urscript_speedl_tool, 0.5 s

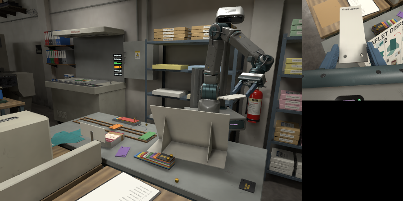R 424 172 908, -66 60 -45, -56 0 83, 57. Base. Camera 539, 0 23 97, 100 -1 0

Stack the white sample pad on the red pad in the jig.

speedl(in_tool([0.207, 0.143, 0.078, -0.36, 0.04, 0.25]), a=5)
rq_move(151)
set_base([0.000, 0.000, 0.000])
